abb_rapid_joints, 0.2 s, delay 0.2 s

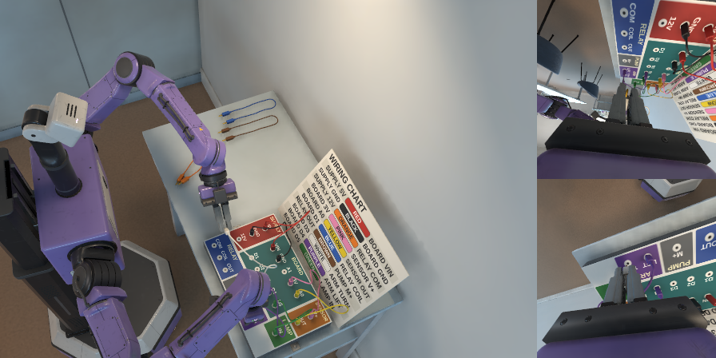R joints 136 84 61 110 -33 -131 75, 422 -421 93, -1 0 -100, 4 100 0, 10. L joints 133 8 69 90 -13 -46 -20, 423 -193 193, 0 -70 -71, 100 0 0, 10. Torso joints 554. Base. Camera 256 -811 1454, 22 49 -84, 95 -32 6
T_ROB_R: MoveAbsJ [135.6,84.4,60.5,109.6,-32.8,-131.2,75.1], vmax, fine, tool0;
T_ROB_R: g_MoveTo 10.4;
T_ROB_L: MoveAbsJ [132.7,8.1,69.4,90.3,-13.1,-45.6,-19.8], vmax, fine, tool0;
T_ROB_L: g_MoveTo 10.4;
Set_torso [554.4];
Set_base [0.0,0.0,0.0];

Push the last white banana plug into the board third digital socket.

T_ROB_R: MoveAbsJ [135.2,84.8,60.3,110.1,-33.9,-130.1,74.5], vmax, fine, tool0;
T_ROB_R: g_MoveTo 0.0;
T_ROB_L: g_MoveTo 0.4;
Set_base [-0.1,0.0,0.0];
